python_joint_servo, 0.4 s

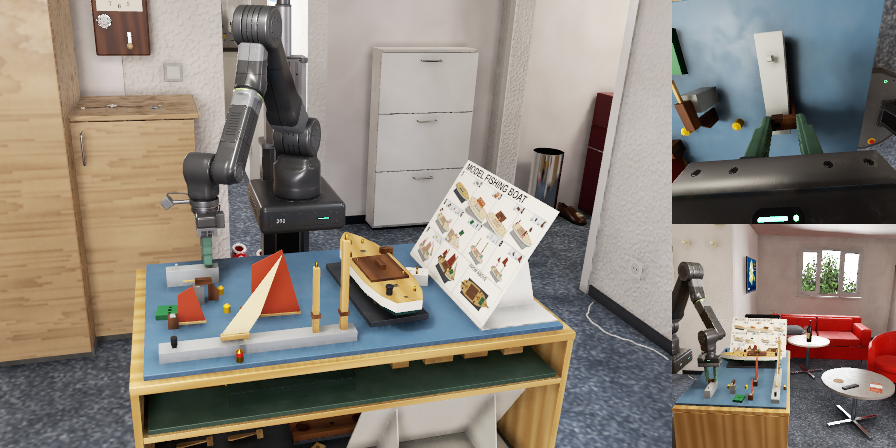R joints 32 47 93 3 37 56, 439 -301 73, 5 0 -100, -100 0 -5, 30. Torso joints 480. Base. Camera 1912 -375 713, -90 24 -35, 25 97 3
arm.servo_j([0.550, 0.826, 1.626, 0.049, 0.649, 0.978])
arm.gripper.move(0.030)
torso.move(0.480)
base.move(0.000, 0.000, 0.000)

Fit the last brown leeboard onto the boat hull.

arm.servo_j([0.537, 0.719, 1.616, 0.045, 0.768, 0.963])
arm.gripper.move(0.000)
